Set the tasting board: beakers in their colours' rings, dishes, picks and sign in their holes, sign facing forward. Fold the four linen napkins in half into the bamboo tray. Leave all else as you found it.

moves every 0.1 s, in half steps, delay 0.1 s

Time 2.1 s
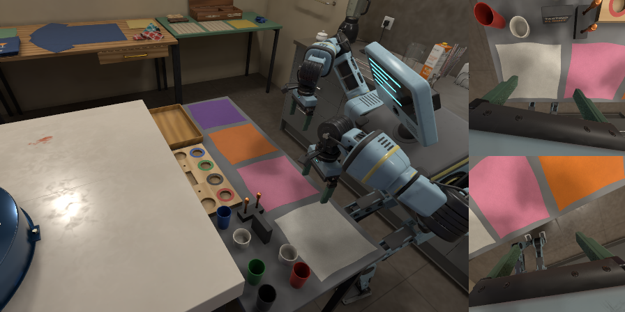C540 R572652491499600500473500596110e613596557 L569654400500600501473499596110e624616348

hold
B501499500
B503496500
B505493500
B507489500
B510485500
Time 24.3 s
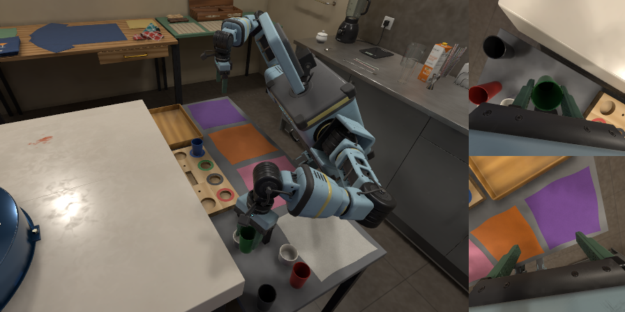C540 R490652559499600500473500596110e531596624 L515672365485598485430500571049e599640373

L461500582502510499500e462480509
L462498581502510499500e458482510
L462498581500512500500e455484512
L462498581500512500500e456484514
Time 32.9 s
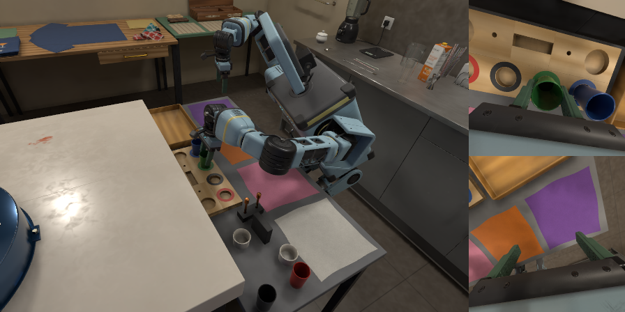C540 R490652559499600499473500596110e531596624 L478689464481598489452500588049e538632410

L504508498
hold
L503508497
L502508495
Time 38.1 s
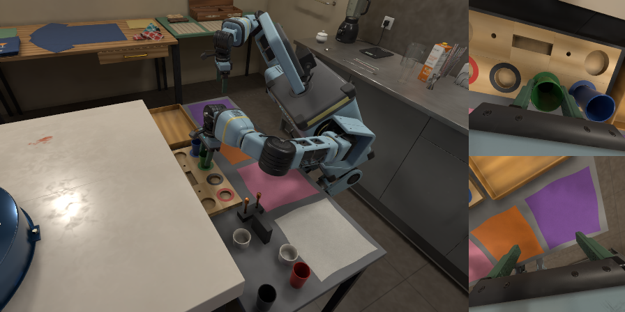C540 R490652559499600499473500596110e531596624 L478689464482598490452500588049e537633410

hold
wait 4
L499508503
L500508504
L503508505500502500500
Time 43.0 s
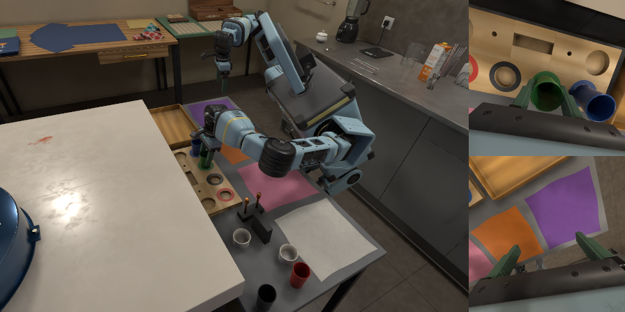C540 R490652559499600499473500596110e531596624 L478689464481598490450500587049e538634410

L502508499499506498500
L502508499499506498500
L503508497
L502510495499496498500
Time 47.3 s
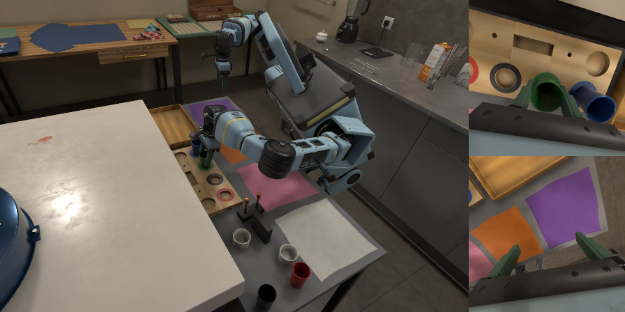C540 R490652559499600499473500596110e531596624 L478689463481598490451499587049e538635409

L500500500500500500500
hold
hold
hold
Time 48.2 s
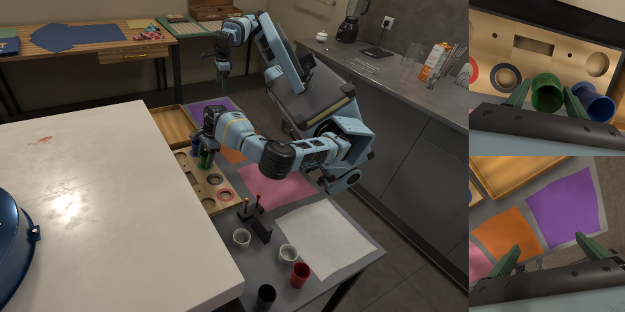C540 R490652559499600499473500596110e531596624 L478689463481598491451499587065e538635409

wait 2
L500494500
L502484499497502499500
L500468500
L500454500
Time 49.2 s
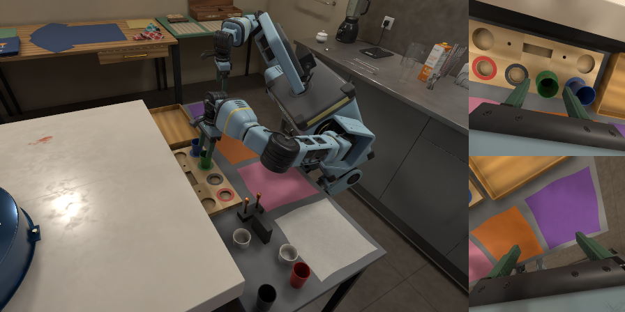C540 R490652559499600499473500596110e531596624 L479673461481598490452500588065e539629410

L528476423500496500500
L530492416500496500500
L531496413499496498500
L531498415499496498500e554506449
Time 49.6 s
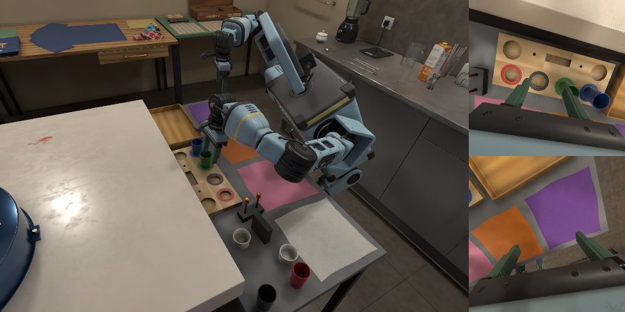C540 R490652559499600499473500596110e531596624 L485668444482598489449500586065e549627399

L531498415e557504452
L531496415500496500500
L531498415
L530498416499496498500
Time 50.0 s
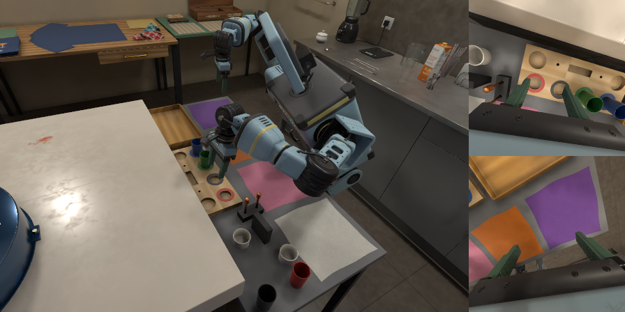C540 R490652559499600499473500596110e531596624 L492668425482598489447500585065e561629388

L530498416499496498500
L531498415499496498500e555512470
L533498414e556508474
L531498415500496500500e555510477
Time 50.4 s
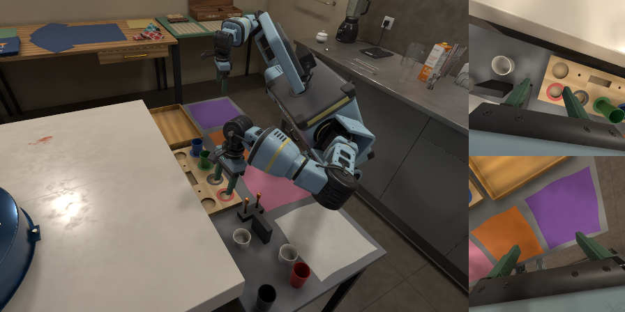C540 R490652559499600499473500596110e531596624 L499667407483598488445501583065e573633381

L532500417
L534502416498496501500
L534504416497496499500
L534504416499496498500
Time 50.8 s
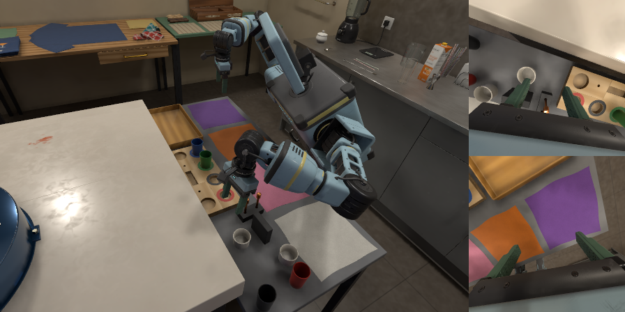C540 R490652559499600499473500596110e531596624 L506667388483598487443501582065e585636376

L535504418500496500500
L537504417500496500500
L537504417500496500500e541506494
L535504418500496500500
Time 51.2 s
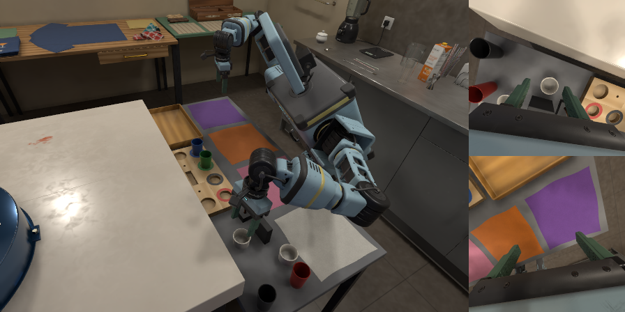C540 R490652559499600499473500596110e531596624 L514668369484598487441501580065e595640373

L535504418498496501500
L537506417497496499500
L536504420499496498500
L533504423500496500500
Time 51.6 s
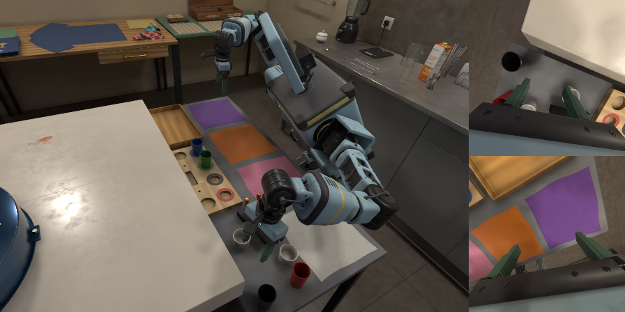C540 R490652559499600499473500596110e531596624 L522669351485598486438501579065e601642373

L530504431500496500500
L528506436500496500500
L522512448
L517520459498498501500
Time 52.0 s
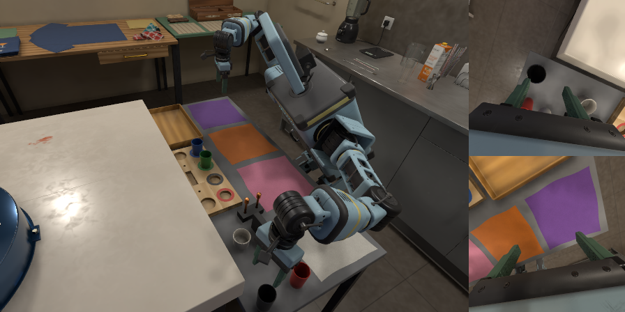C540 R490652559499600499473500596110e531596624 L529671336485598487436501577065e603643372

L510526473
L506528484
L503524492
L501518497
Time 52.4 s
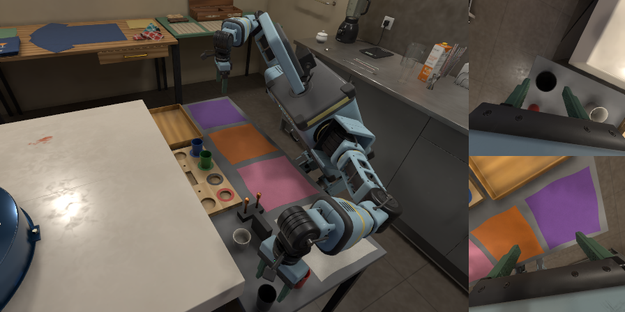C540 R490652559499600499473500596110e531596624 L531676331485598486436501577065e605645372

hold
L498502501
hold
hold
L497510497500498500500
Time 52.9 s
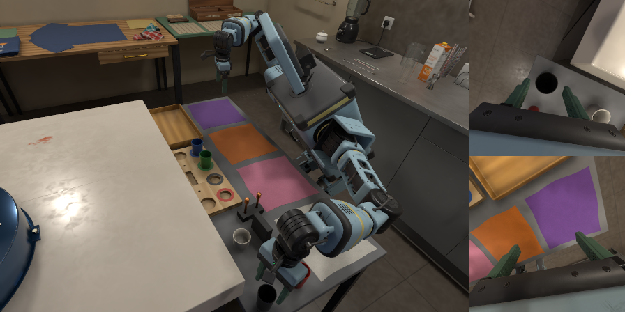C540 R490652559499600499473500596110e531596624 L530678331485598486436501577065e605645372

L496520495502498499497
L493532494
L493538494501498502500
L494538496e502502499
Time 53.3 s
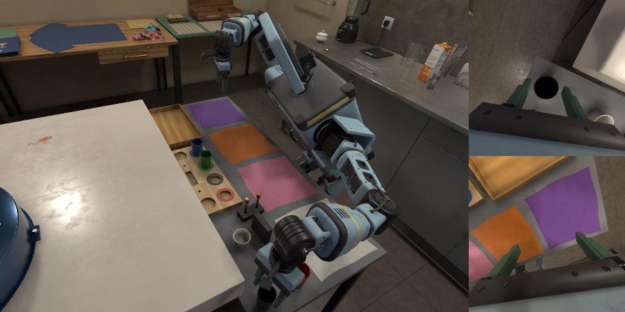C540 R490652559499600499473500596110e531596624 L529683330485598486435501576062e604646372

L497534497
L497528499
L500522500
L500510500
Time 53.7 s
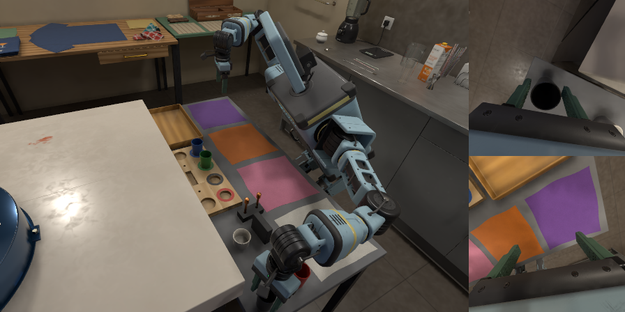C540 R490653559499600499473500596110e531595624 L528690329485598486434500575062e605647372

L500502500
L500500500
hold
L500500500500500500493
hold
L500500500500500500493
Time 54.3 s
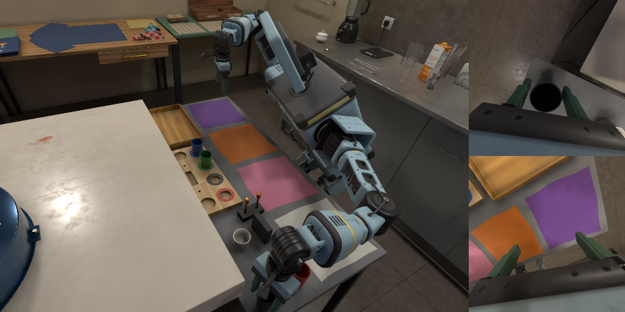C540 R490652559499600499473500596110e531595624 L529691329484598486434500575061e605647372

L500500500500500500493
hold
L500500500500500500493
hold
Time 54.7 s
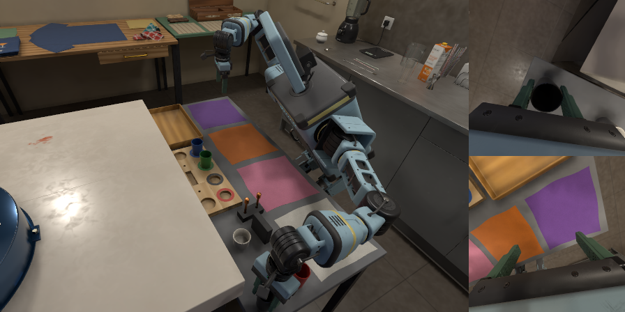C540 R490652559499600499473500596110e531595624 L529691329484598486434500575049e605647372

L500500500500500500493
L500500500500500500504
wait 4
L500488500
L501474502
L501460502
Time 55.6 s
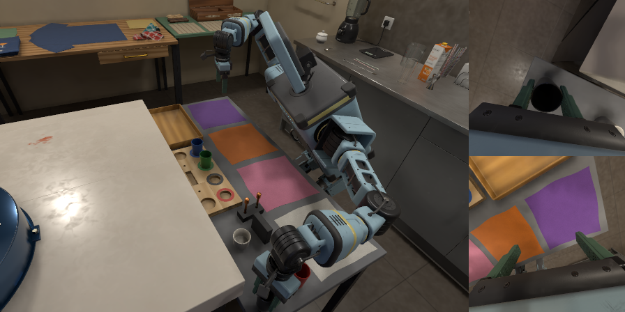C540 R490652559499600500473500596110e531595624 L529689329484598486434500575048e605647372

L500450504
L495442518
L487438534502502499500
L478454557501504497500
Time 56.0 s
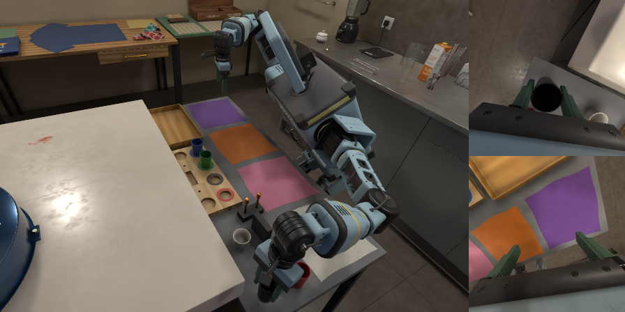C540 R490652559499600500473500596110e531595624 L528678332484598486434500575048e604645372

L468474574500506500500e493488503
L463488583500506500500e490486502
L464494585500504500500
L462498586500506500500
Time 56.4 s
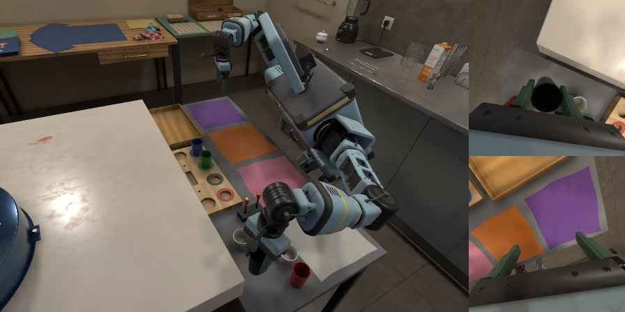C540 R490653559499600500473500596110e531596624 L521672348484598487437501578048e602642372

L462500586
L462500586503506501500
L462498586503506501500
L462498586500506500500e466486507
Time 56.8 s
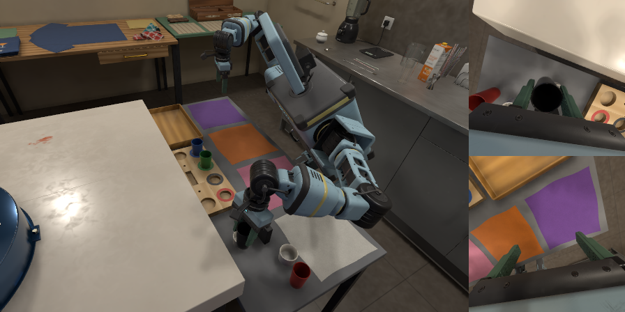C540 R490652559499600500473500596110e531596624 L513672367484598488441500581048e596641373

L462498586500506500500e460482509
L464498585500506500500e457484511
L467500586e453488513
L468500588500504500500e456488514
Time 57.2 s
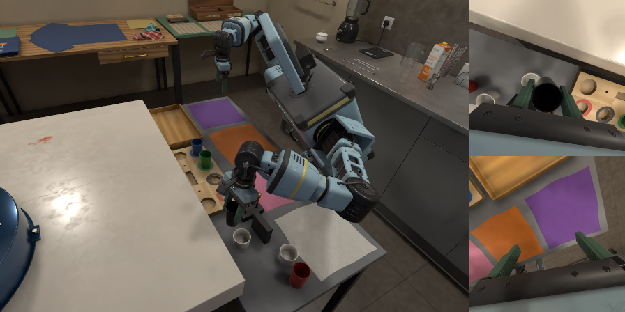C540 R490652559499600500473500596110e531596624 L505672386483598488444501583048e588638375

L468502588503506501500e453484517
L470502589502506499500
L472502588500504500500
L473502590500504500500
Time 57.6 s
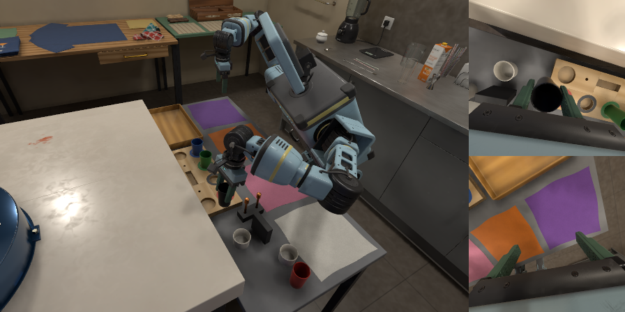C540 R490652559499600500473500596110e531596624 L498672406483598489447500585048e577635379

L475502589501504502500
L477502588501504502500e447484533
L478504587500504500500e450484534
L481504579500504500500e451488536
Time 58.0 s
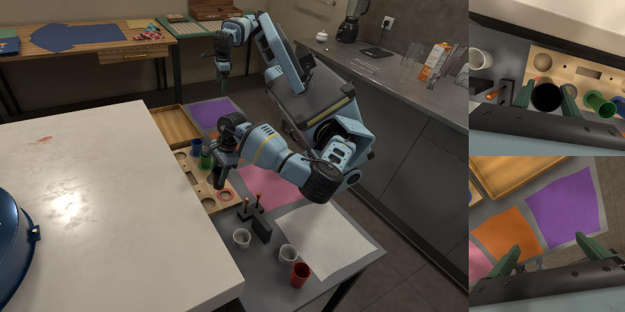C540 R490653559499600500473500596110e531596624 L492673426482598489449500586048e565632385

L483508569500504500500e456492533
L488516556
L492526545503502501500
L497532532
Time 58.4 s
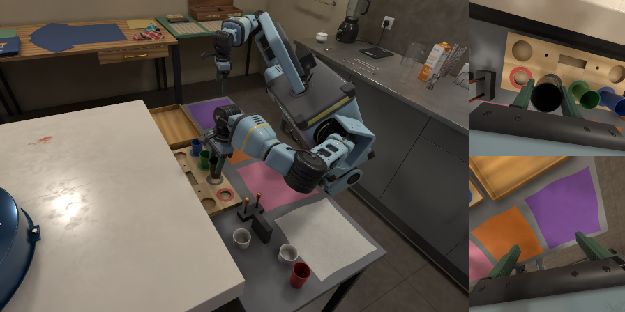C540 R490652559499600499473500596110e531596624 L489676440482598490451500587048e555630392

L499530518500502500500
L502524510
L503518505
L501510502
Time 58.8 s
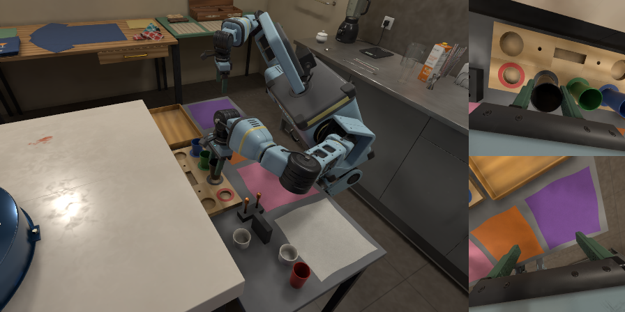C540 R490652559499600500473500596110e531596624 L489682444482598490452500588048e552633394

hold
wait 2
L501502502
L499506503
L498510501
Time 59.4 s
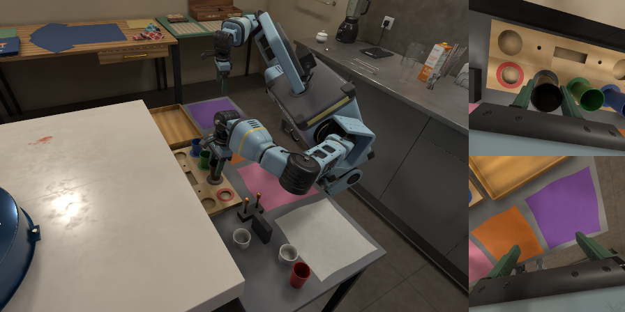C540 R490652559499600499473500596110e531596624 L489683444482598490452500588048e552634394

L500512500
L500510500
L500510500
L500510500
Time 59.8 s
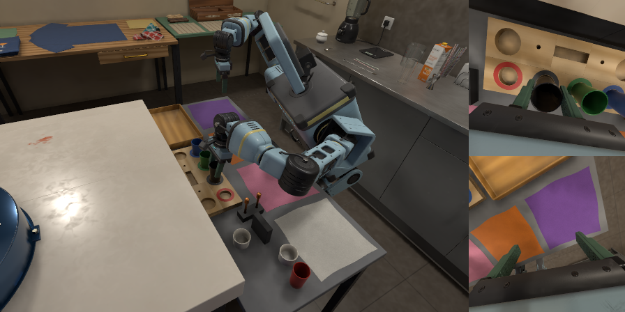C540 R490652559499600499473500596110e531596624 L489685444482598490452500588048e552635394

L500512500
L500512500
L500512500
L500510500
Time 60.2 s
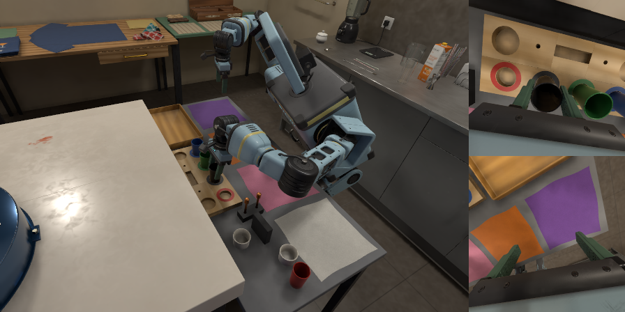C540 R490652559499600499473500596110e531596624 L489688444482598490452500588048e551637393

L500508500
L501510502
L500500500
hold
hold
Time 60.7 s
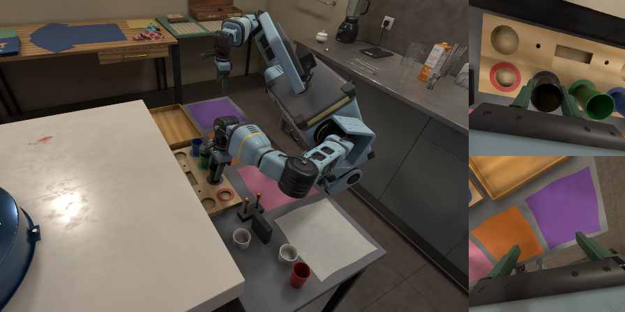C540 R490653559499600499473500596110e531596624 L489689444482598490452500588048e551637393

hold
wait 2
L500500500500500500516
hold
hold
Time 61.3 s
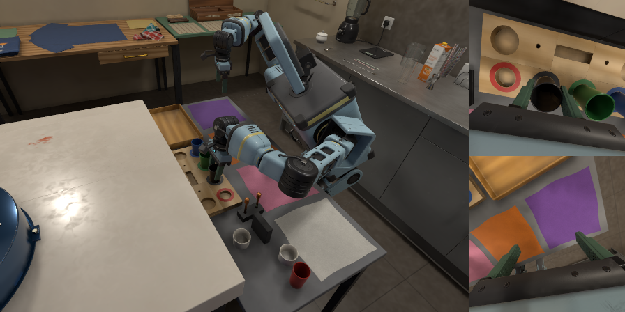C540 R490652559499600499473500596110e531596624 L489689444482598490452500588057e551637393

hold
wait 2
L501490502
L501476502
L500462500
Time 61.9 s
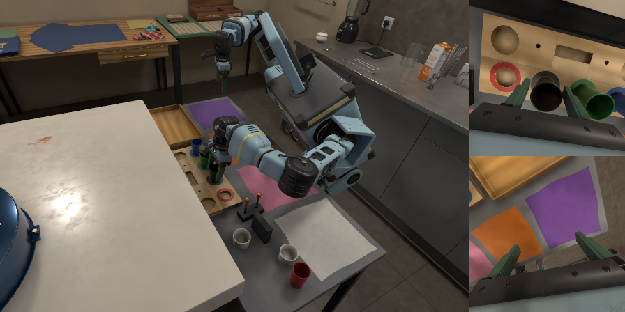C540 R490652559499600499473500596110e531596624 L489688444482598490452500588064e551637393

L501452497
L503440497
L506432493
L517436475e525472488
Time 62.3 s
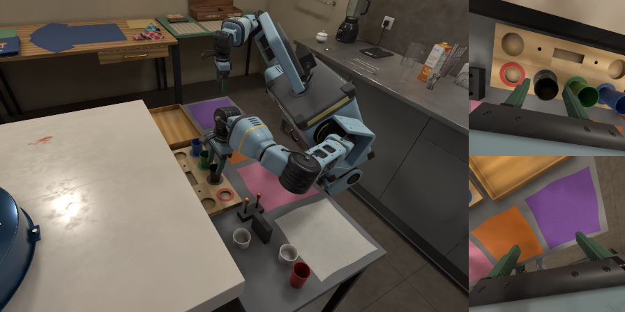C540 R490652559499600500473500596110e531596624 L489677444482598490452500588064e552633394

L532444455e543476474
L544466438e557492461
L549488429e565506455
L550500426
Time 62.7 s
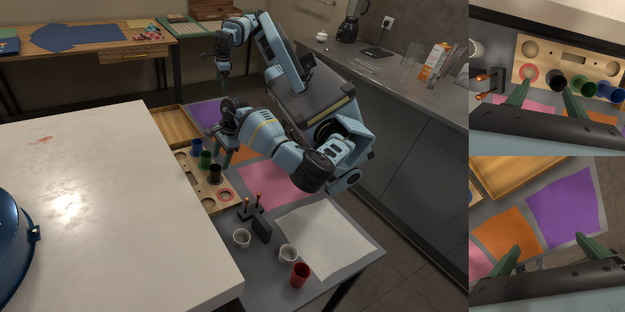C540 R490652559499600499473500596110e531596624 L496665435482598490452500588064e561628389

L550500426
L552500426
L552500426
L552500426
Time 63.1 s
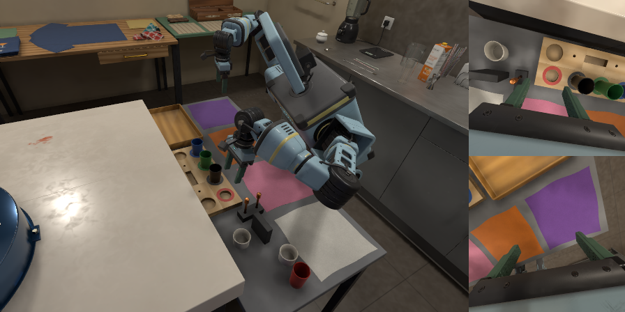C540 R490652559499600499473500596110e531596624 L507665419482598490452500588064e576633379

L550500426
L550500426e575518481
L552500426e573516486
L552500426
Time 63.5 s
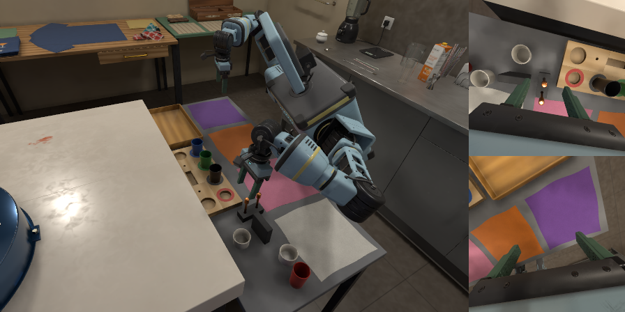C540 R490652559499600499473500596110e531596624 L518666402482598490452500588064e593637374

L550500426
L549500425
L550500426
L550500426
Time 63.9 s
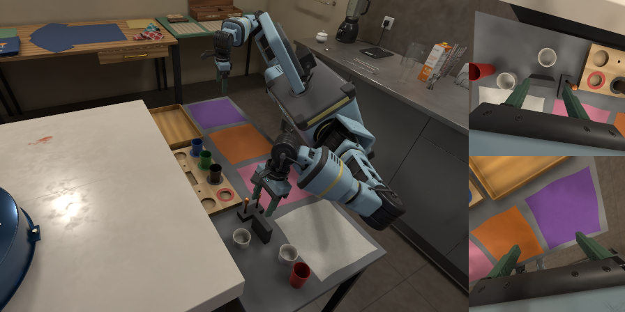C540 R490652559499600499473500596110e531596624 L529665386482598490452500588064e608643372

L552500426
L552500426
L550500426
L549500429
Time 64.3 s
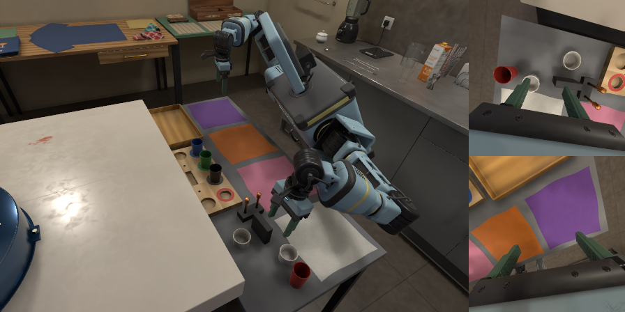C540 R490652559499600499473500596110e531596624 L541665369482598490452500588064e619647373

L548502432
L542508439
L537516446
L527526459
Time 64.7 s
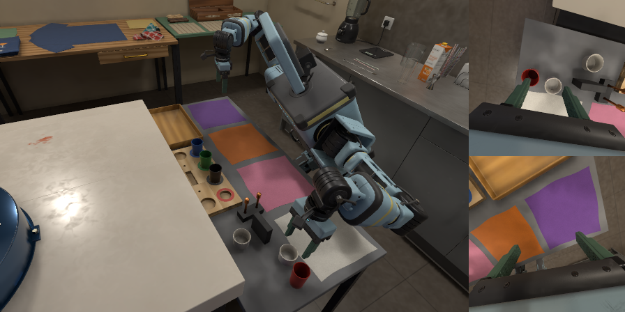C540 R490652559499600499473500596110e531596624 L551666354482598490452500588064e627650375

L518534472500498500500
L509536485
L504534494
L501526497
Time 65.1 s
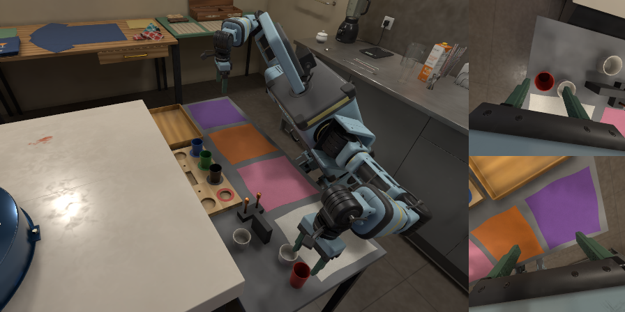C540 R490652559499600499473500596110e531596624 L555673348482598490452500588064e632652376

L499518498
L500508500
hold
hold
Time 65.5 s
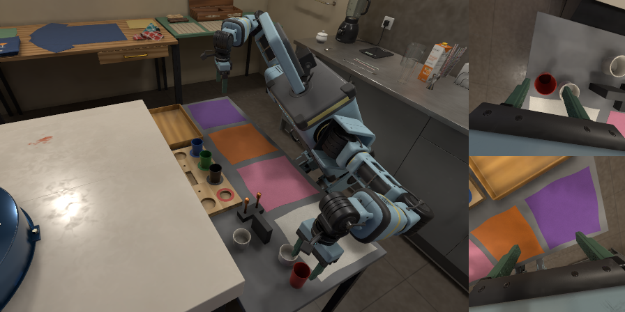C540 R490652559499600499473500596110e531596624 L556677347482598490452500588064e633653377

L497510499
L497522499500500500497
L499534498
L497542497
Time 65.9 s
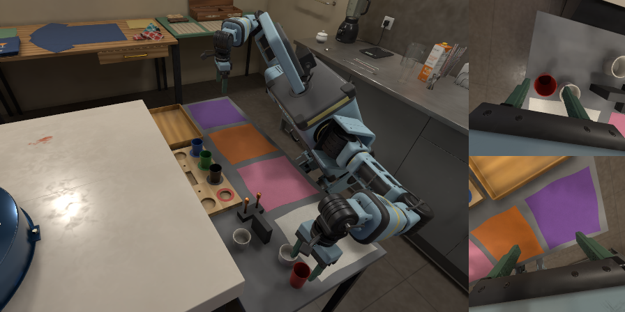C540 R490652559499600499473500596110e531596624 L555680347482598490452500588062e633653377

L497542497
L499536498
Re501500502 L500528500e505510502
L500520500
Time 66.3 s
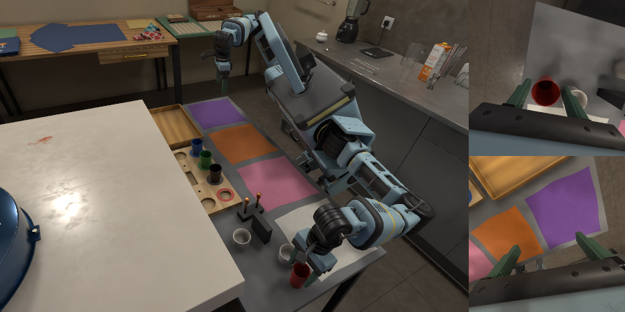C540 R490652559499600499473500596110e531596624 L555688346482598490452500588061e635653377

L500510500
hold
hold
hold
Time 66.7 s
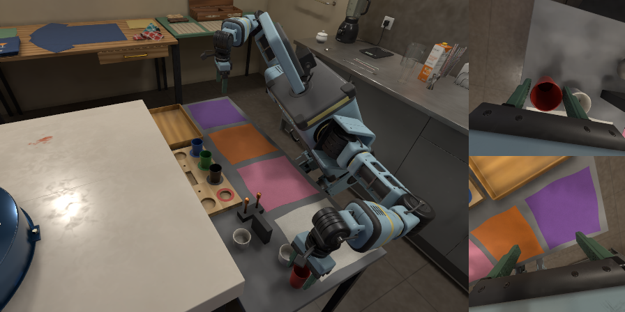C540 R490652559499600499473500596110e531596624 L555691347482598490452500588061e636654378

L500500500500500500493
hold
L500500500500500500493
L500500500500500500493
hold
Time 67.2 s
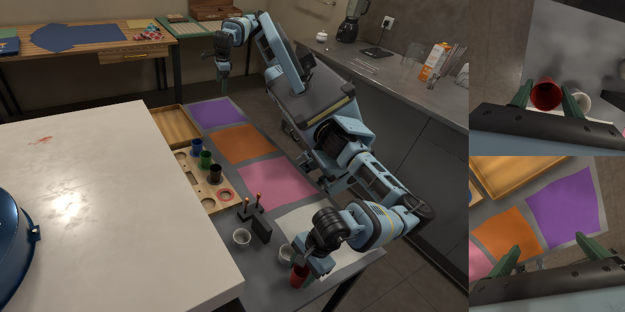C540 R490652559499600499473500596110e531596624 L555691347482598490452500588049e636654378

L500500500500500500493
hold
L500500500500500500493
L500500500500500500504
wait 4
L500488500
L500474500
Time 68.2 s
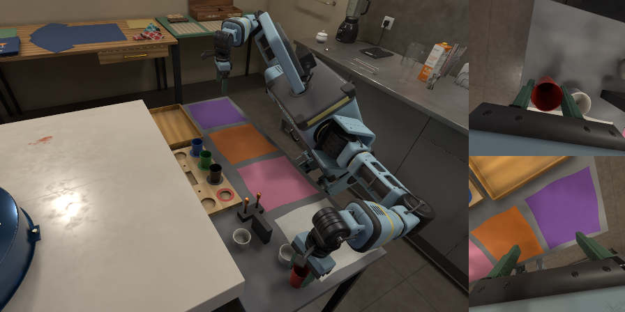C540 R490652559499600499473500596110e531596624 L555691347482598490452500588049e636654378

L498460501
L498450501
L499436498
L498424501
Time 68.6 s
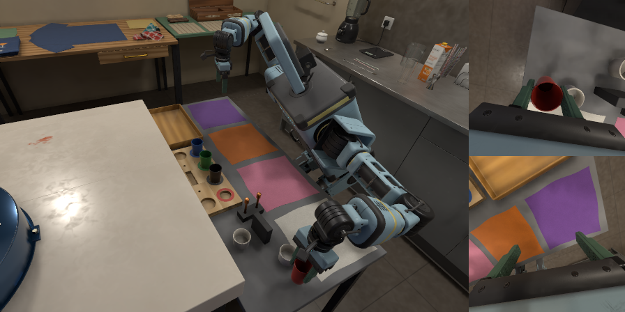C540 R490652559499600499473500596110e531596624 L555683347482598490452500588049e634653377

L493416510
L484418523
L468436541
L457460559
